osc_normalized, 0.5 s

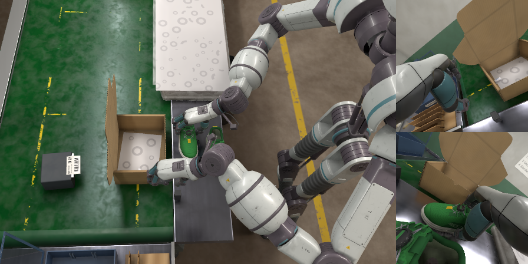R 569 -78 58, 27 0 -96, 96 4 27, 59, tips 21 17 153, 30 96 155, 6 97 154. L 667 220 223, 18 1 -98, -98 0 -18, 44, tips 19 -14 150, 21 -102 151, 9 -54 93. Base. Camera 692 777 1480, -10 -51 -85, -100 5 8

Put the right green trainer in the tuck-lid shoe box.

[-0.002, 0.001, 0.085, 0.000, 0.000, 0.000, 0.28, 0.005, 0.042, -0.007, 0.000, -0.020, 0.001, 0.000, -0.015, 0.001, 0.000, 0.000, 0.000, 0.000, 0.000, 0.000, 0.26, 0.000, 0.000, 0.000, 0.000, 0.000, 0.000, 0.000, 0.000, 0.000, 0.000, 0.000, 0.000]
